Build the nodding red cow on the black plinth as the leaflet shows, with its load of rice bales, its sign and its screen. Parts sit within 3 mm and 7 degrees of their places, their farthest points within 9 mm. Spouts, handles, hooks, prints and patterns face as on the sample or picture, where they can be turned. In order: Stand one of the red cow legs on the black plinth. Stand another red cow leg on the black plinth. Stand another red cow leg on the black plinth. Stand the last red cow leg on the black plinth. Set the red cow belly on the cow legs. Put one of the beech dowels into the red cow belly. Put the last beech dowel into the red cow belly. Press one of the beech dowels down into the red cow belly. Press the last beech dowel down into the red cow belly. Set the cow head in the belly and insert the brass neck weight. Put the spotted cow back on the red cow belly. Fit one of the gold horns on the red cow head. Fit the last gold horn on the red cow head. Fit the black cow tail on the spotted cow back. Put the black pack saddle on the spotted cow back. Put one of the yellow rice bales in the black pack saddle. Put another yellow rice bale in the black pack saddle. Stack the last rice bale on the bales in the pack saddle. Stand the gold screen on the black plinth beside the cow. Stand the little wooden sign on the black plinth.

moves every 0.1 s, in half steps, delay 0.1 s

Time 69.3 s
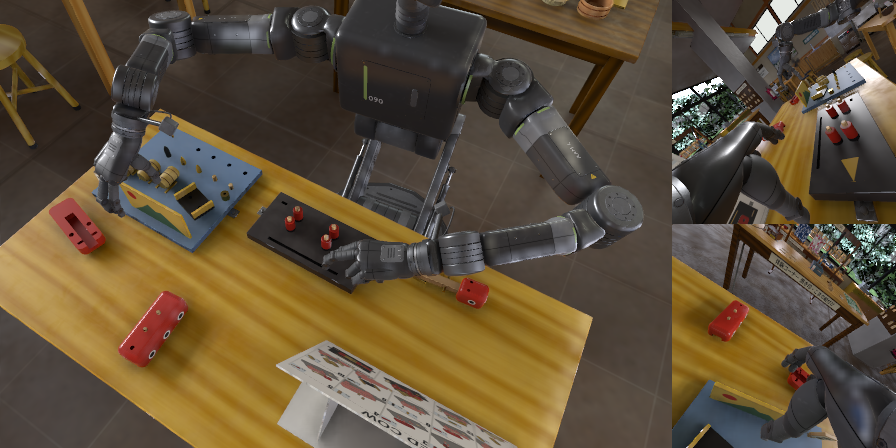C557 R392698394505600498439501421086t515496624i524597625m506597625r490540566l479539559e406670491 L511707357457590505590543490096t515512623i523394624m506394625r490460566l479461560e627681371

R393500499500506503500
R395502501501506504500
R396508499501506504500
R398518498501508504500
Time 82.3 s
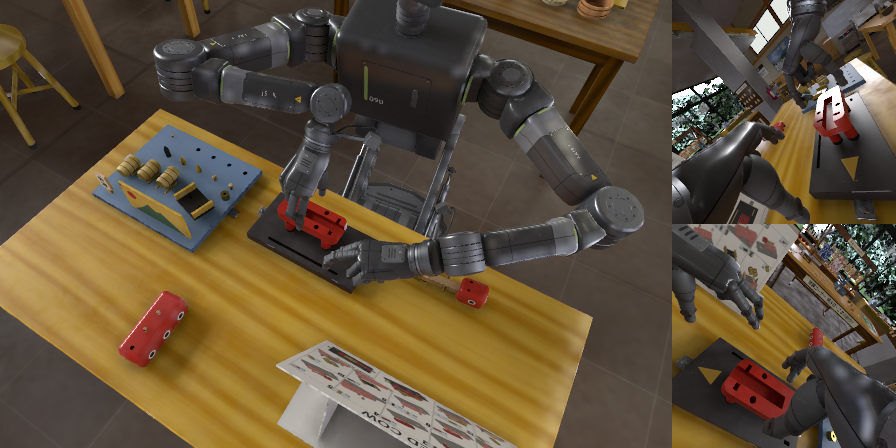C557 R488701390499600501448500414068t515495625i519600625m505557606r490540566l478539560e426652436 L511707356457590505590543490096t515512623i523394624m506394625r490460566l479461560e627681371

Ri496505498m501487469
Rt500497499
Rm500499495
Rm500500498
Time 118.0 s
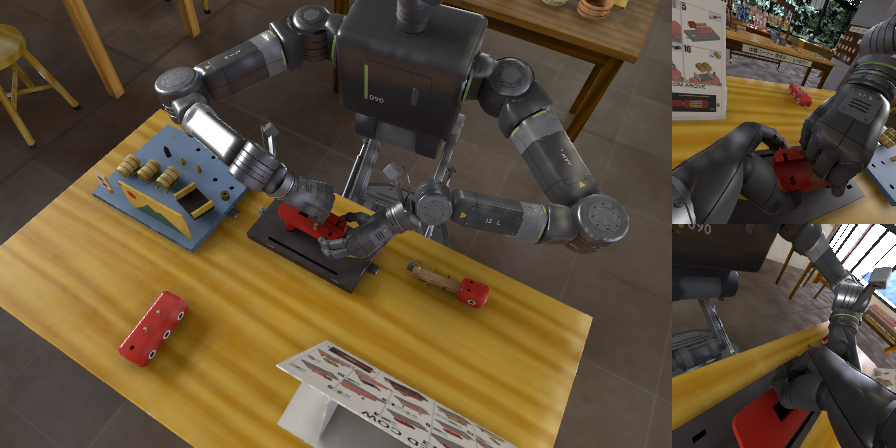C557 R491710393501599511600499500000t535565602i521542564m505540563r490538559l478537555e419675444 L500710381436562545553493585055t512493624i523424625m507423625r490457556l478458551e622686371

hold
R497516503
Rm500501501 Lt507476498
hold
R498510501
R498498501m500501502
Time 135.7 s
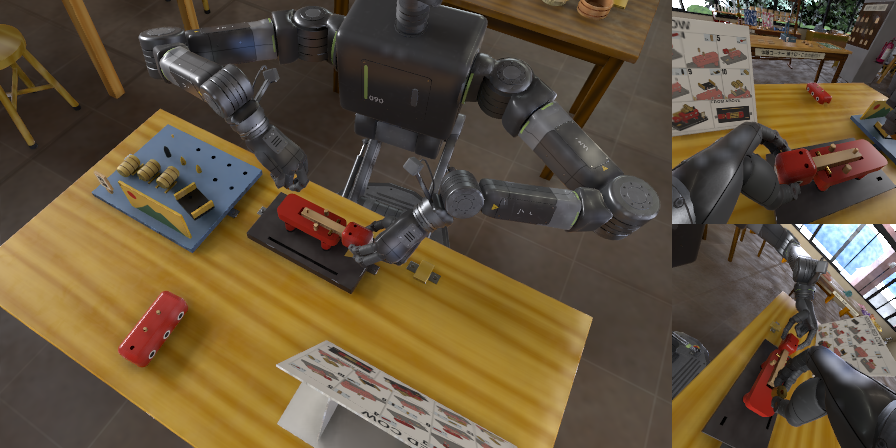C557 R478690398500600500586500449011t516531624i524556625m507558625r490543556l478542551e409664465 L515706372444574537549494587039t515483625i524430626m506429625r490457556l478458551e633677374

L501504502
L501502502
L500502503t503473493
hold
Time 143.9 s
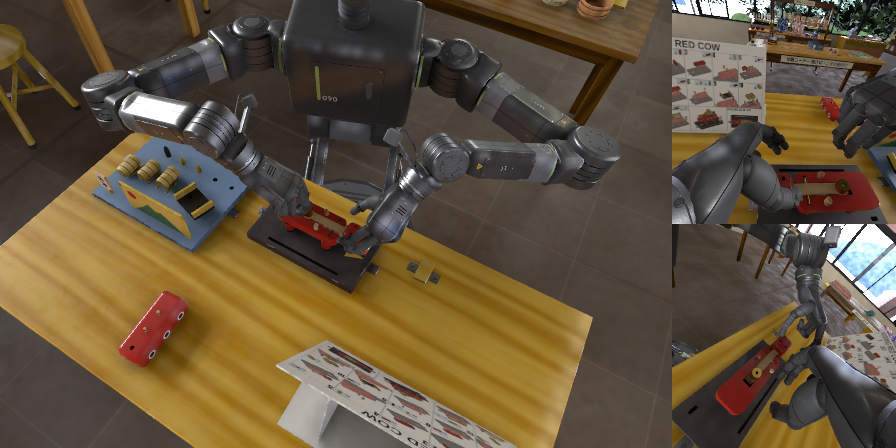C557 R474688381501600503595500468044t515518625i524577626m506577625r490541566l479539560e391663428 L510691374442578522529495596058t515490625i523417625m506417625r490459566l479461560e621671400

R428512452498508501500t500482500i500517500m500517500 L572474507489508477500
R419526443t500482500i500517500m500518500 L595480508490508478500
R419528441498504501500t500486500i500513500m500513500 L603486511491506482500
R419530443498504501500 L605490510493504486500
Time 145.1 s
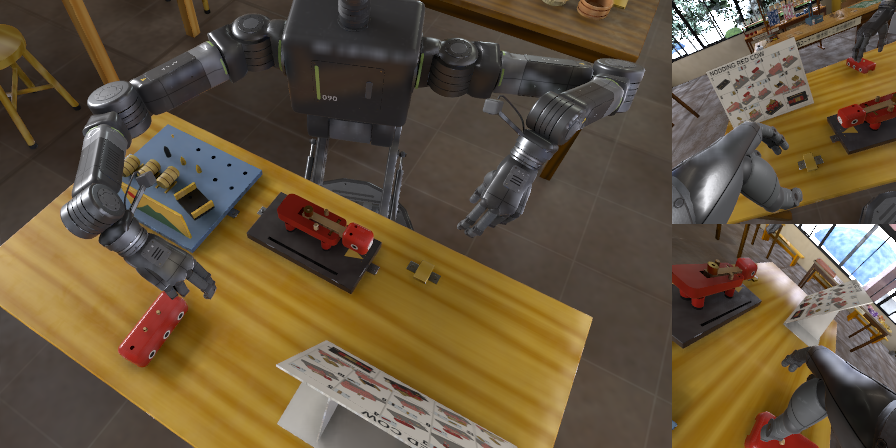C557 R425707346501600502591500459088t515495625i524598626m506598625r490541566l479539560e392672427 L572686377475596511539500592058t515490625i523417625m506417625r490459566l479461560e646664448

R424536448496508502500e531498463 L605492510494504487500
R444536462496508502500 L605494510493504486500
R468530480496506502500 L602494509492506484500
R486522494499504503500 L598498510492506479500e499506545
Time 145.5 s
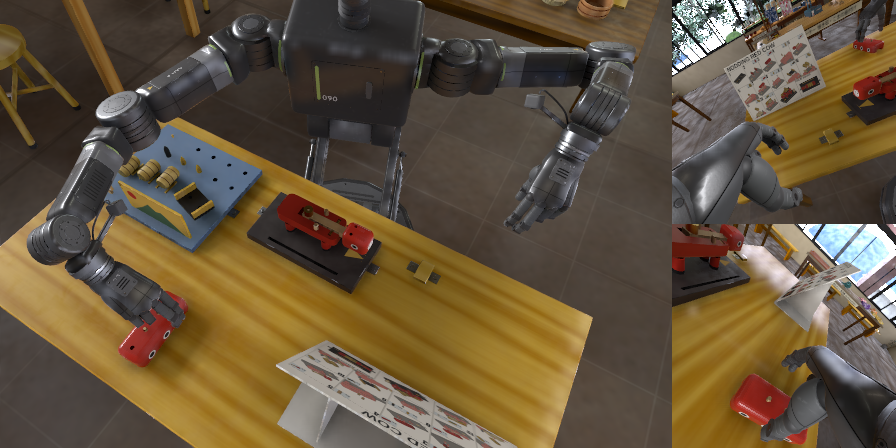C557 R414715338501600500589499455088t515495625i524598626m506598625r490541566l479539560e397673422 L594685379485599507542500591058t515490625i523417625m506417625r490459566l479461560e647664462

L587500511489508477500e497508535
L554510507490508478500
L522518505492504484500
L504514503
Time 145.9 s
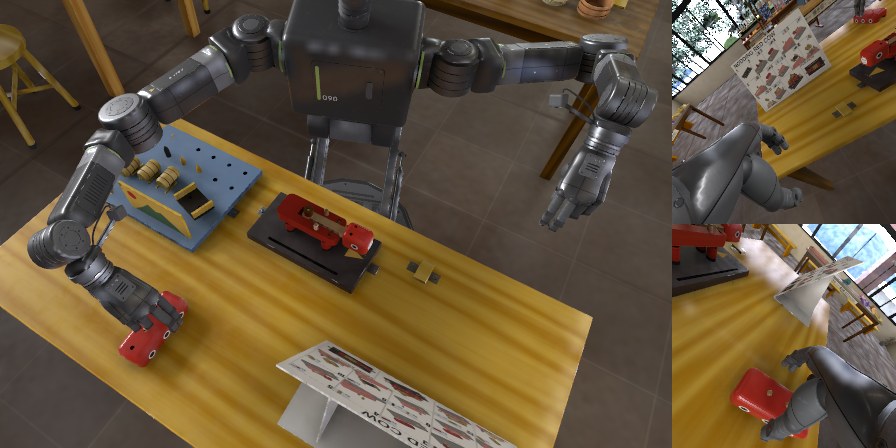C557 R413716337500600500589500454088t515495625i524598626m506598625r490541566l479539560e397673421 L607688380499600500546500589058t515490625i523417625m506417625r490459566l479461560e646666468

hold
R498498501 L498498501500502500500
hold
hold
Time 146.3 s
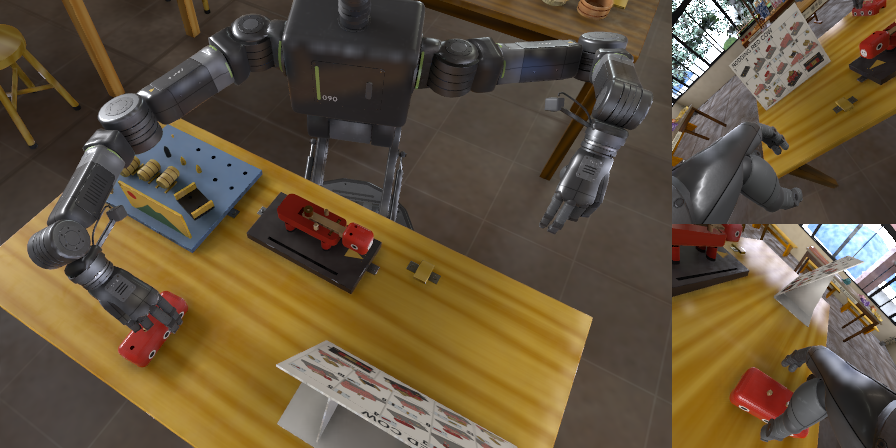C557 R413716337500600500589500454088t515495625i524598626m506598625r490541566l479539560e397673421 L607688380500600500546500589058t515490625i523417625m506417625r490459566l479461560e646666468

hold
R499510503t500503500i500496500m500495500
R499522503499498498500
R499532503t500503500m500495500
R499534503t500503500i500497500m500495500
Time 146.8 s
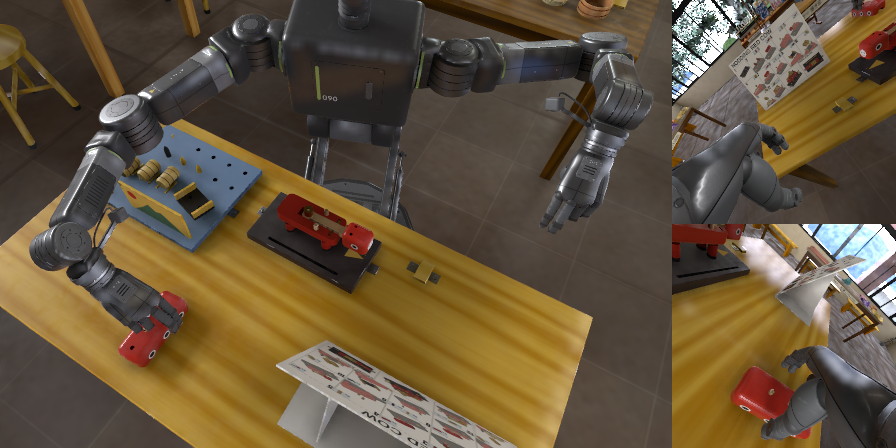C557 R413719337500600500589500455081t515498625i524594626m506593625r490541566l479539560e397676421 L607688380500600500546500589058t515490625i523417625m506417625r490459566l479461560e646666468

R499530503i500497500m500495500
R499520503t500502500i500497500m500495500
R501508502t500502500i500497500m500495500
Ri500497500m500495500
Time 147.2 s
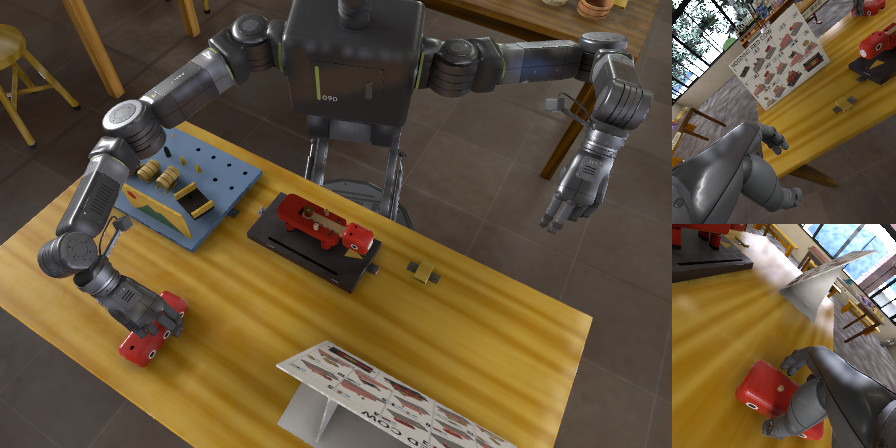C557 R413725337500600500589500455073t515501625i524591626m506588625r490541566l479539560e398678421 L607688380500600500546500589058t515490625i523417625m506417625r490459566l479461560e646666468

Rt500502500i500497500m500495500
R498498501i500497500m500495500
Rt500502500i500497500m500495500
Ri500497500m500495500
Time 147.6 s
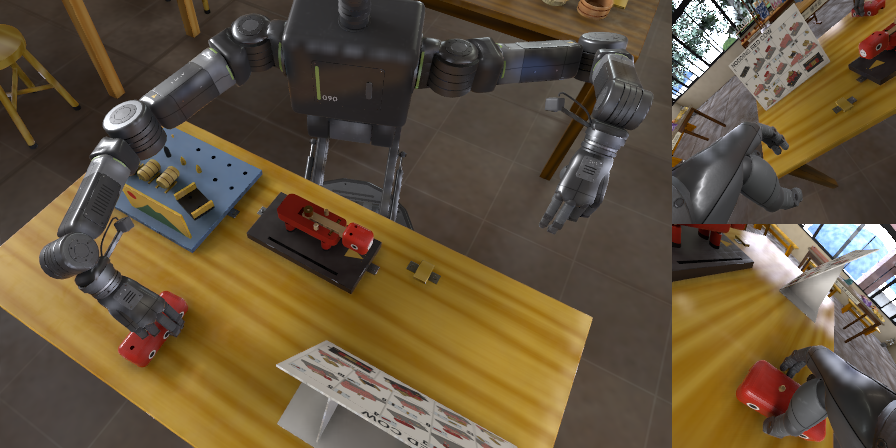C557 R413725337500600500589500455066t515503625i524587626m506581625r490541566l479539560e398678421 L607688380500600500546500589058t515490625i523417625m506417625r490459566l479461560e646666468

Rt500502500i500497500m500495500
Ri500496500m500495500
Rm500499500
Rt500497500i500496500
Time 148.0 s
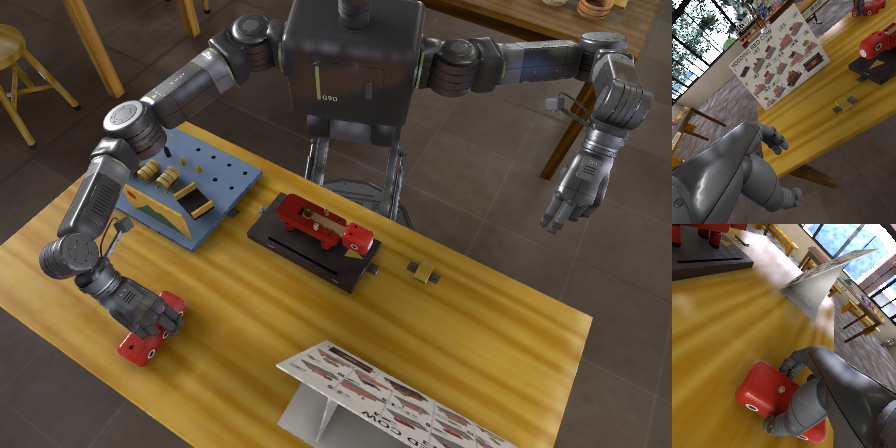C557 R413725337500600500589500455061t515504625i524583626m506577626r490541566l479539560e398678421 L607688380500600500546500589058t515490625i523417625m506417625r490459566l479461560e646666468

Ri500496500
Ri500495500
Rt500497500i500495500
Ri500494500
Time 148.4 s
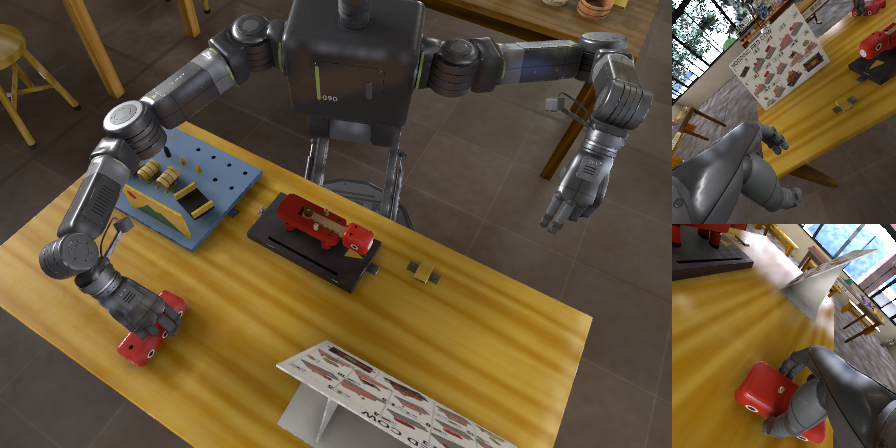C557 R413725337500600500589500455061t515501625i524578626m506577626r490541566l479539560e398678421 L607688380500600500546500589058t515490625i523417625m506417625r490459566l479461560e646666468

Rt500497500i500494500
Rt500497500i500494500
Ri500493500
Rt500498500i500493500
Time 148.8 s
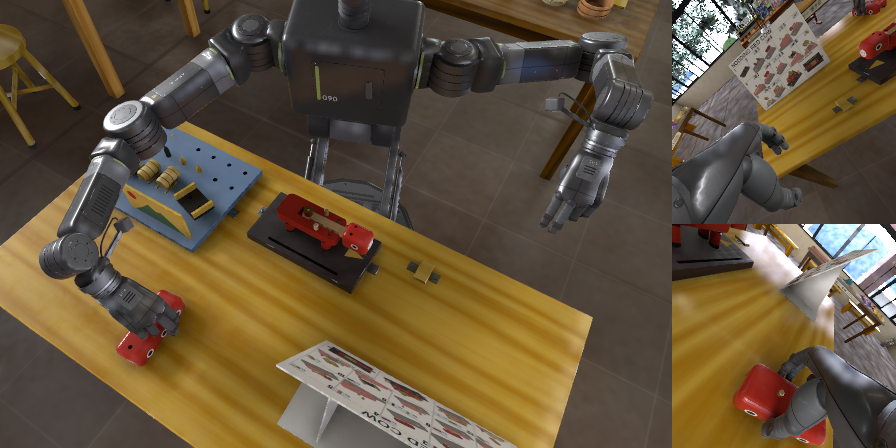C557 R413725337500600500589500455062t515497625i524571626m506577626r490541566l479539560e398678421 L607688380500600500546500589058t515490625i523417625m506417625r490459566l479461560e646666468

Rt500498500i500498500m500499500
Rt501510501i499496498m500494498r500500499l500500499
R499498503t501524502i499492497m500490497r500500497l500500497
Rt501531500i498486495m500487496l501500497
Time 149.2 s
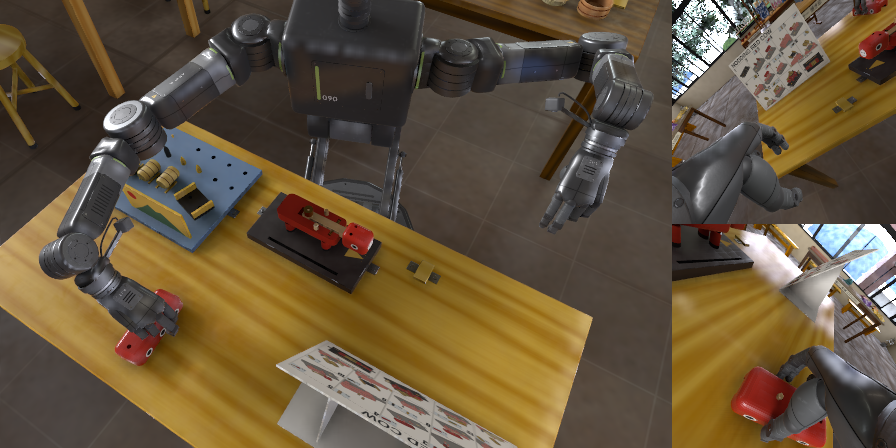C557 R413725337500600500589500455058t515498625i524569626m506573625r490541566l479539559e398678421 L607688380500600500546500589058t515490625i523417625m506417625r490459566l479461560e646666468

Rt501527500i498483495r500500497
Ri498481494m499490497r500500497l501501497
hold
R499494503i498482495r500500497l500500498
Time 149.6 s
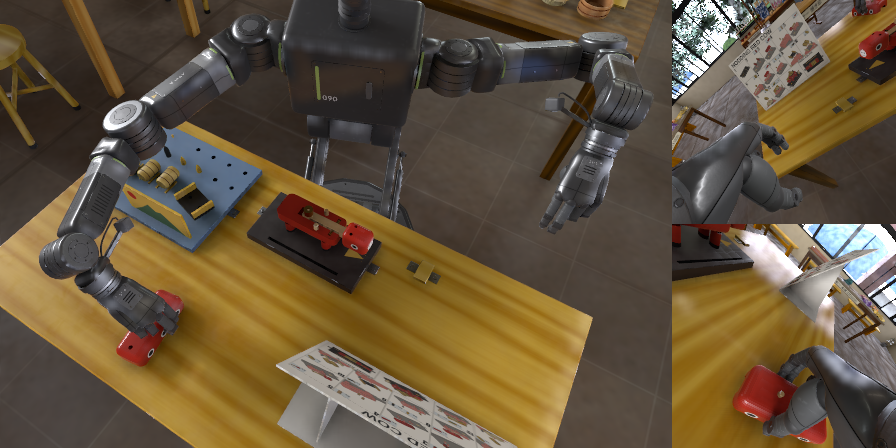C557 R413725337500600500589500455054t514500625i524569625m506571624r490540562l479539556e398678421 L607688380500600500546500589058t515490625i523417625m506417625r490459566l479461560e646666468

R499476503500506500500r500500497l500500498
R499454503500514500500
R502444504500526500500t503527500r500501497l500501498
R505448506500534500500
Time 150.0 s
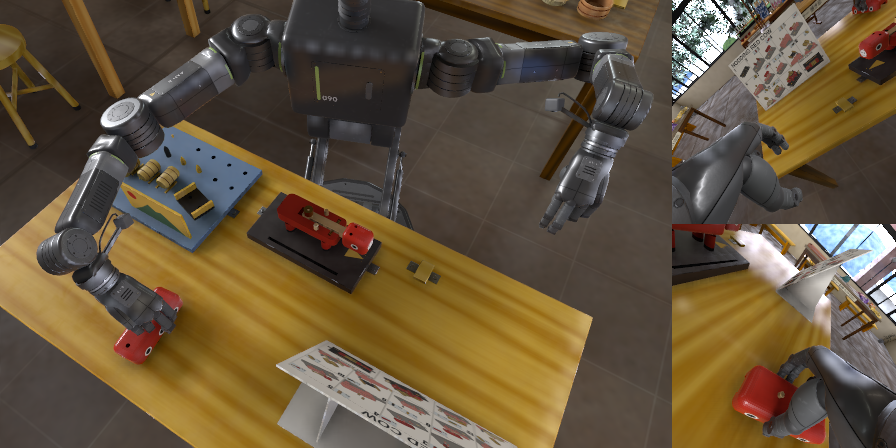C557 R413720337500600500586500449054t514500625i524568625m506570624r490540559l479540553e395676424 L607688380500600500546500589058t515490625i523417625m506417625r490459566l479461560e646666468

R517458512500538500500e464478541
R530464521500540500500m500492498r499501499l500501499
R546468531500540500500 L499498503
R560468538500542500500
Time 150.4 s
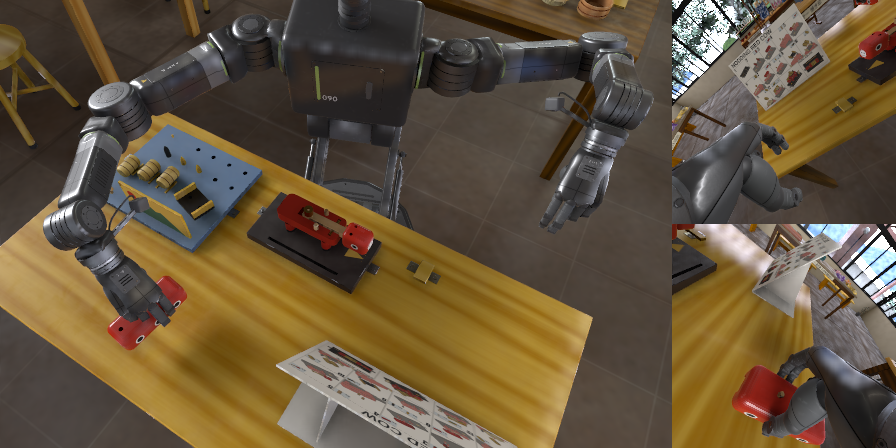C557 R418712340500600500569500427054t515500625i524569625m506570624r490542557l478541552e387672433 L607688380500600500546500589058t515490625i523417625m506417625r490459566l479461560e646665468

R574468547500540500500r500501499l500501499
R586468554501540497500
R593470560501536497500
R597472560502534499500
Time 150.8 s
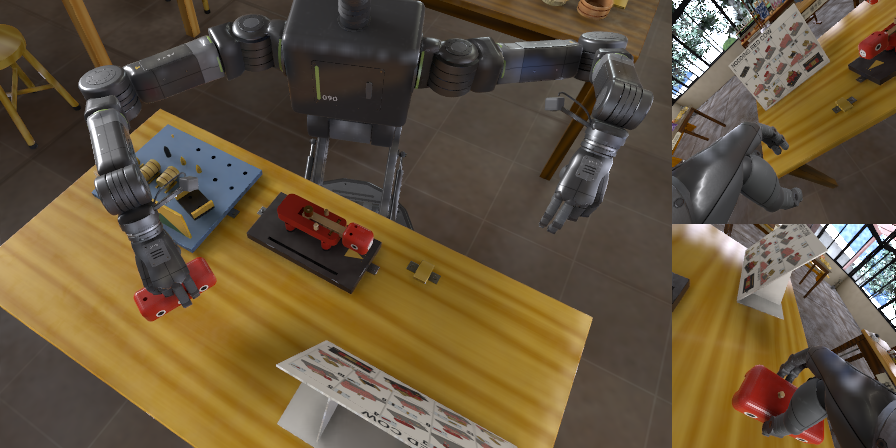C557 R434706350500600500545500411054t515500625i525569625m506570624r490542556l478542551e384668438 L607688380500600500546500589058t515490625i523417625m506417625r490459566l479461560e646665469

R592474558502536499500
R585478552502540499500e517472474
R581480552502540499500
R582478551502538499500
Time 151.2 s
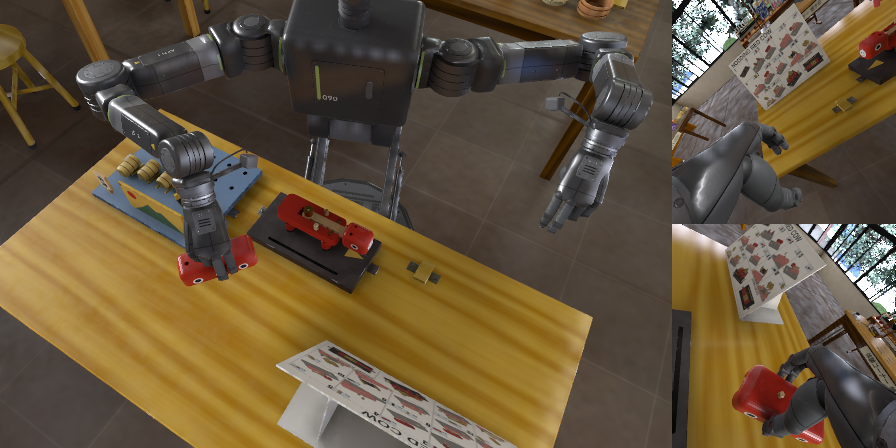C557 R454701363500600501517501402054t515500625i525569625m506570624r490543556l478542551e387663434 L607688380500600500546500589058t515490625i523417625m506417625r490459566l479461560e646665469

R589478555502536499500
R593476560500534500500
R596478561500534500500
R592478558502536499500e591458425
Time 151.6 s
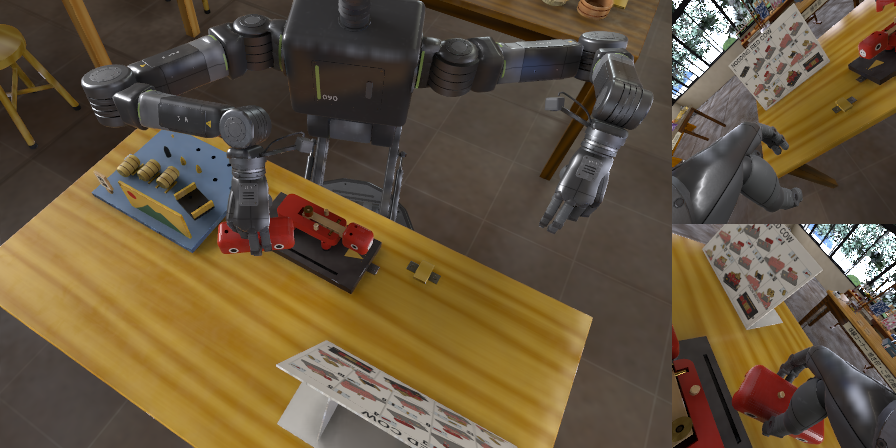C557 R471697373500600500496500400054t515500625i525569625m506570624r490543556l478542551e399657420 L607688380500600500546500589058t515490625i523417625m506417625r490459566l479461560e646665469

R582482551502538499500e597450434
R568484545502540499500e594436450
R549492532502540499500e584426471
R533496522502540499500e570426484
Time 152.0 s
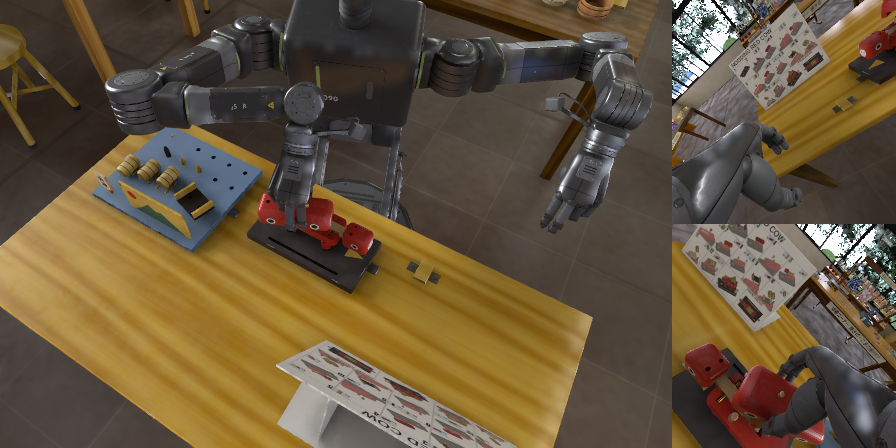C557 R487694383501600501469501405054t515500625i525569625m506570624r490543556l478542551e417644410 L607688380500600500546500589058t515490625i523417625m506417625r490459566l479461560e646666468

R515510513502532499500e551446495
R504520505502522499500e533464500
R499520503e518482500
R498508501
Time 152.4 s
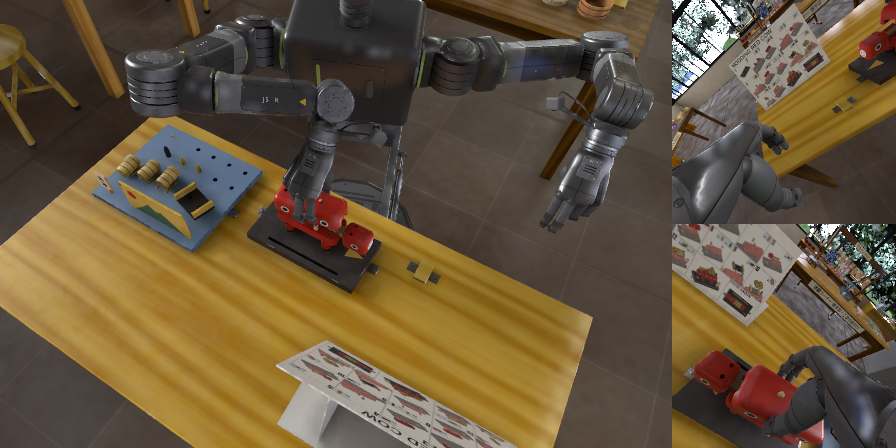C557 R491697385501600502450502414054t515500625i525569625m506570624r490543556l478542551e425636409 L607688380500600500546500589058t515490625i523417625m506417625r490459566l479461560e646665469

R498500501500500500500
hold
R498496501
hold
hold
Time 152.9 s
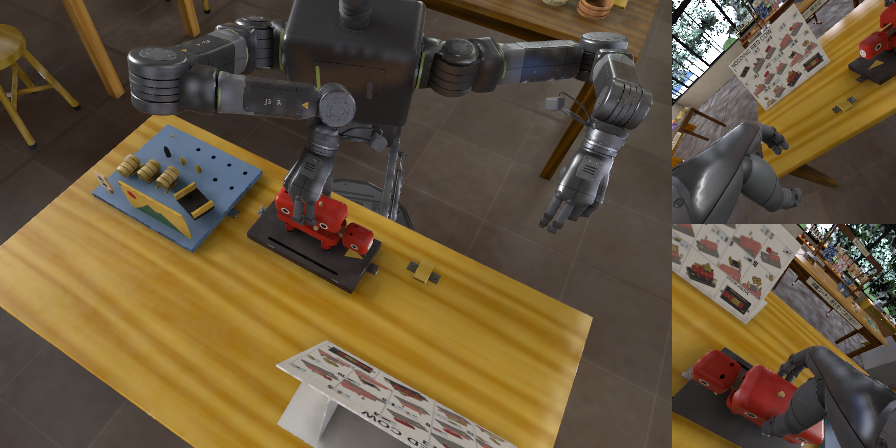C557 R491697385501600502450502414054t515500625i525569625m506570624r490543556l478542551e425636409 L607688380500600500546500589058t515490625i523417625m506417625r490459566l479461560e646665468

R496498500
hold
hold
hold
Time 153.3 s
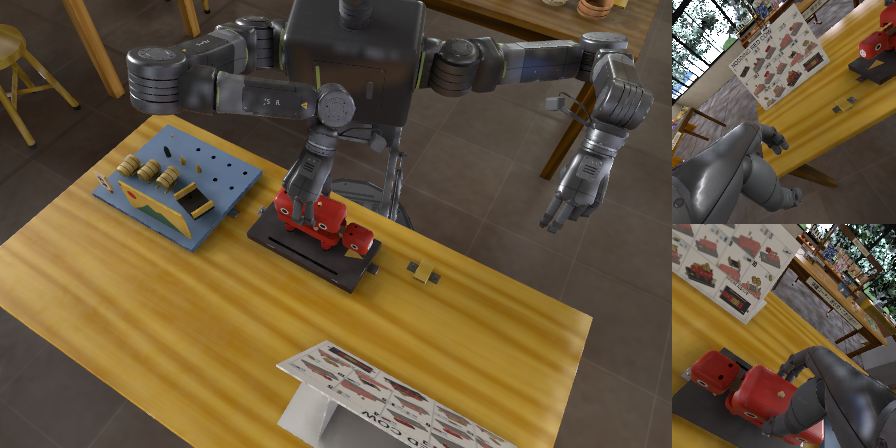C557 R490697385501600502450502414054t515500625i525569625m506570624r490543556l478542551e424636409 L607688380500600500546500589058t515490625i523417625m506417625r490459566l479461560e646665468

R500500500501508506500e521482499
R502502499501514511500e544466499
R502502499502510508500t503526500m500491497
hold
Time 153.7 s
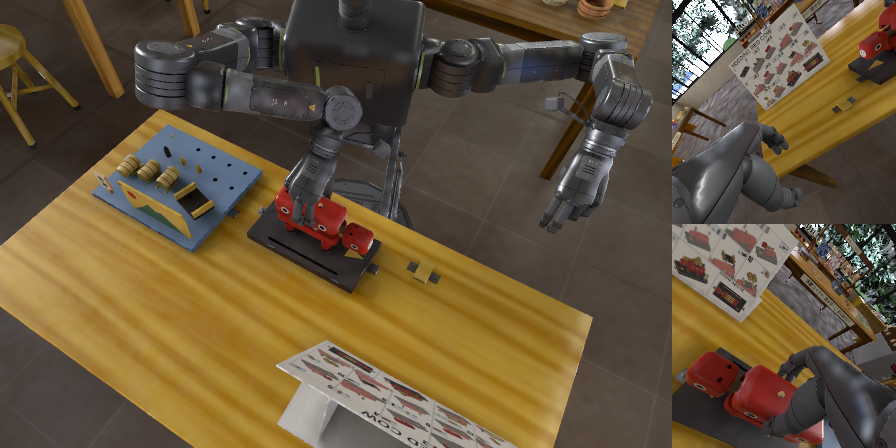C557 R491698384496600502444500417054t515500625i525569625m506570624r490543556l478542551e430632409 L607688380500600500546500589058t515490625i523417625m506417625r490459566l479461560e646665469

R497504504
R496504502500500500500
R498504501
R498502501
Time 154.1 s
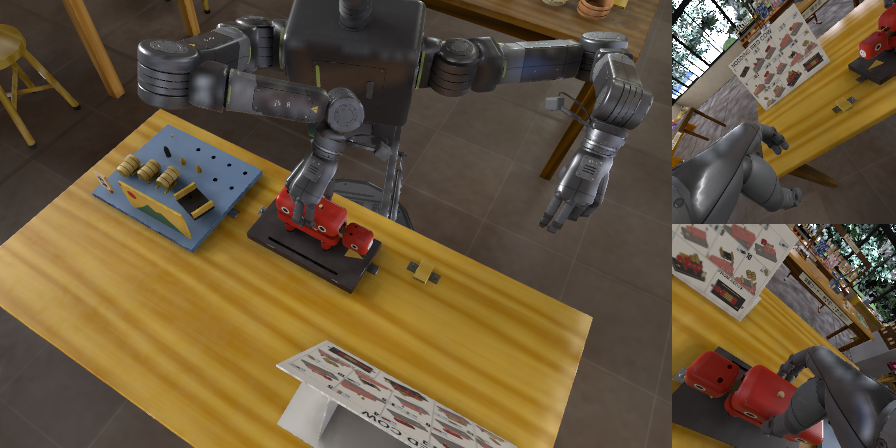C557 R490699384496600503444500417054t515500625i525568625m507570624r490543556l478542551e430632409 L607688380500600500546500589058t515490625i523417625m506417625r490459566l479461560e646665468

hold
Rt502526500i497484496m499492497
hold
hold
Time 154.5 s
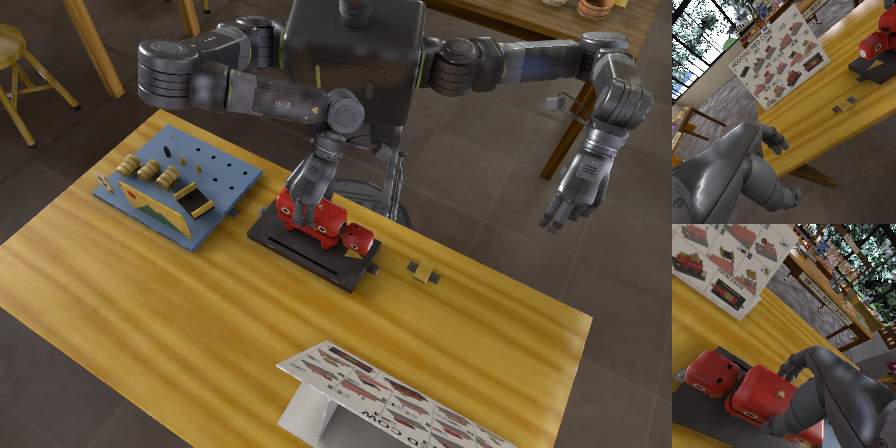C557 R490699384496600503444500417054t515500625i524569626m506570624r490543556l478542551e430633409 L607688380500600500546500589058t515490625i523417625m506417625r490459566l479461560e646665468

R498506501t502531499i498481494m500490496
R499512503t502532499m500489496
R497516504t502533498i497480494m500488496
R496516502
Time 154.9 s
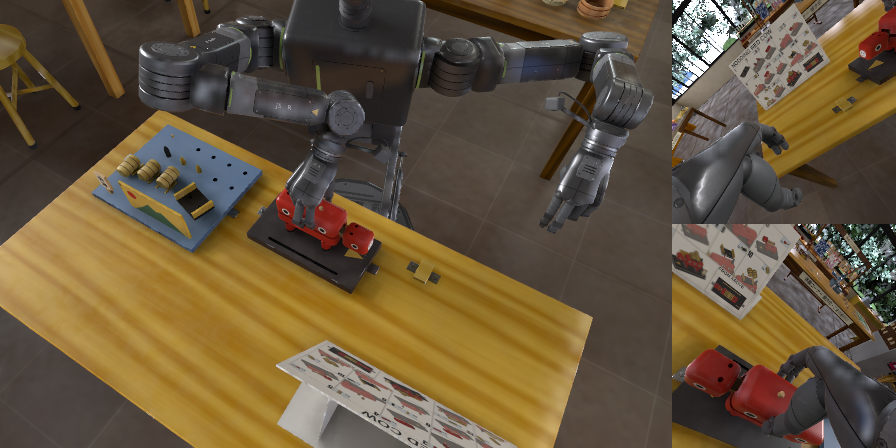C557 R490702385496600502444500417054t515500625i524568626m507570624r490543556l478542551e430634408 L607688380500600500546500589058t515490625i523417625m506417625r490459566l479461560e646665469

R496516502
R497516504
hold
hold
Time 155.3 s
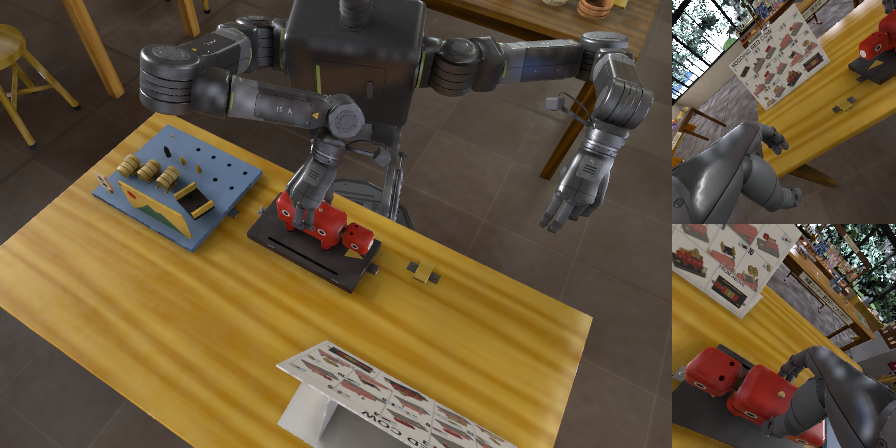C557 R490703385496600502444499417054t516500625i523568626m507569624r490543556l478542551e430635408 L607688380500600500546500589058t515490625i523417625m506417625r490459566l479461560e646665469

hold
R499512503501498502500
Rt500533498m499489496
R500512504503496501500
hold
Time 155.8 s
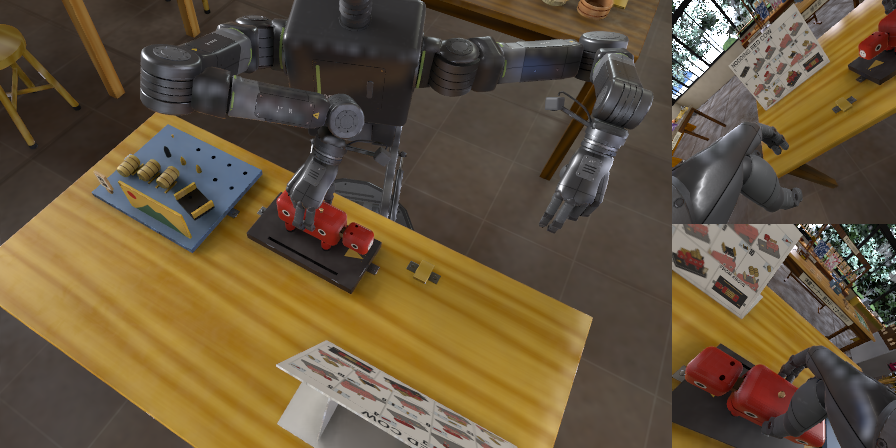C557 R491703385496600502445499416054t515500625i523568626m506569624r490543556l478542551e430635408 L607688380500600500546500589058t515490625i523417625m506417625r490459566l479461560e646665468

hold
R499504503500500500500t500525500i499485496m500492498
R498498501t500509501i500495499m500497499
R498496501t500499500i500501500m500501500
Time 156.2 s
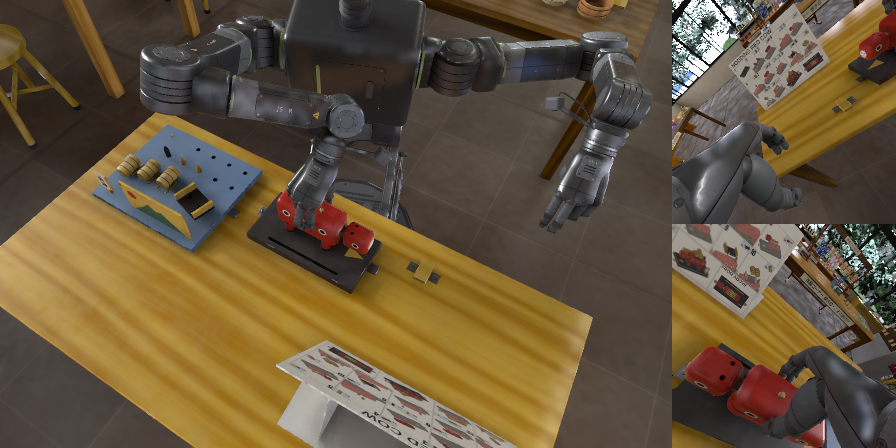C557 R491702385495600502445499416055t515499625i523569626m506570624r490543556l478542551e430635408 L607688380500600500546500589058t515490625i523417625m506417625r490459566l479461560e646665468

Rt500499500i499501500m500501500
Rt500499500i499502500m500502500
Rt500499501i500502500m500502500
Rt500497500i500504500m500504500
R498496501i500503500m500503500
R498476501i500506500m500508501r500498503l500499501e502482508
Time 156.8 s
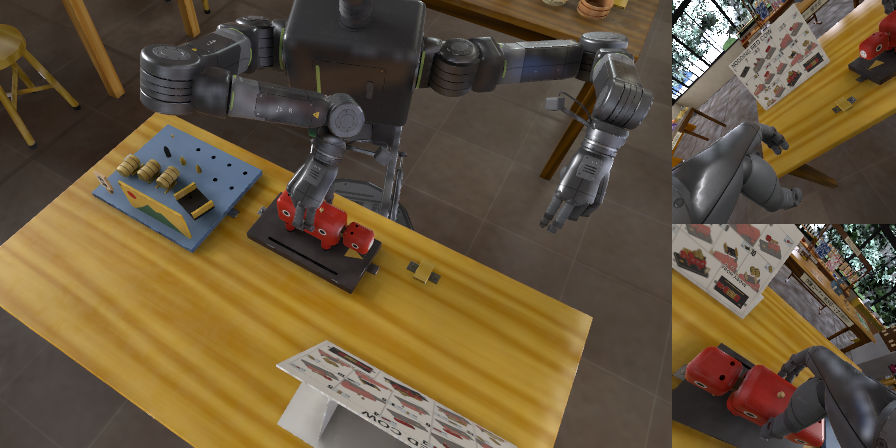C557 R491702385495600502445499416063t515495625i523573626m506574624r490543556l478542551e430634408 L607688380500600500546500589058t515490625i523417625m506417625r490459566l479461560e646665468

R498454501t500500499i501510500m500513501r500498506l501498505
R498440501t500502500i501514500m500512501r500498506l500498504
R498440501t500503500i501511499m500508500r500500503l501498506e500460522
R498460501t500503500r500500502e502466519
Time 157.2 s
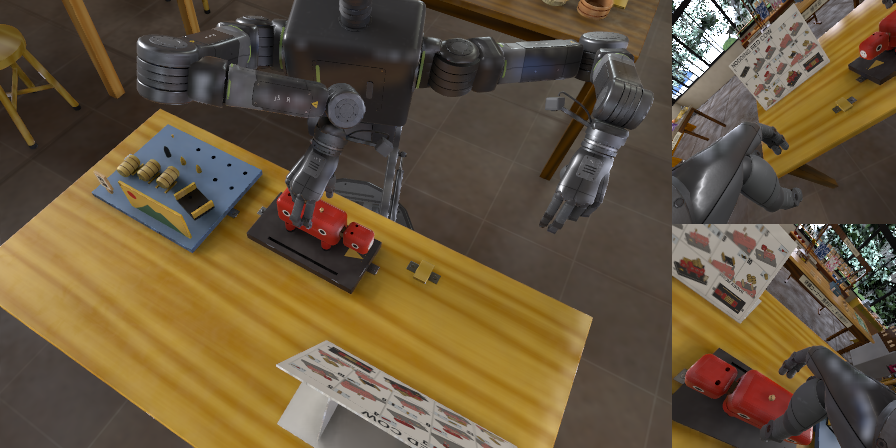C557 R491693385496600502445499416075t515495624i523585626m506587625r490540562l478540555e429628412 L607688380500600500546500589058t515490625i523417625m506417625r490459566l479461560e646665469

Rt500504500r500500502l501500504
Rt499504500r500500502l500500502
Rt499504500r500500502
Rt500504500r500500502
